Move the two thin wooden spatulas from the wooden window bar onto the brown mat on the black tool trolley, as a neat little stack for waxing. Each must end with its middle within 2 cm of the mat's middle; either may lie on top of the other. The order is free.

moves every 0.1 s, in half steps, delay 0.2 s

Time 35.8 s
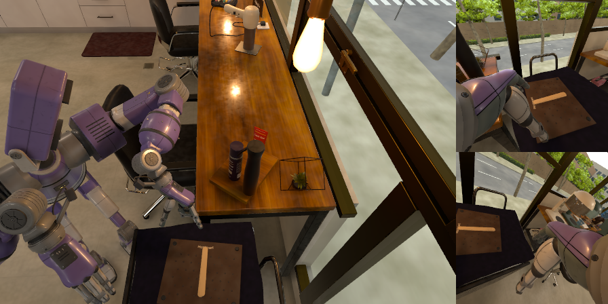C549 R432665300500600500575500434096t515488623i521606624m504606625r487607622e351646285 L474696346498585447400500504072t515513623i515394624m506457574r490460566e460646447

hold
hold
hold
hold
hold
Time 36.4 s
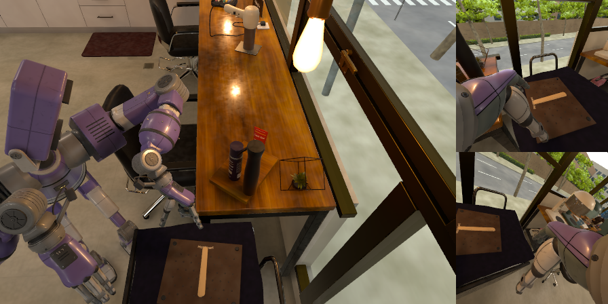C549 R432665300500600500575500434096t515488623i521606624m504606625r487607622e351646285 L474696346498585447400500505072t515513623i515394624m506457574r490460566e460646447

done
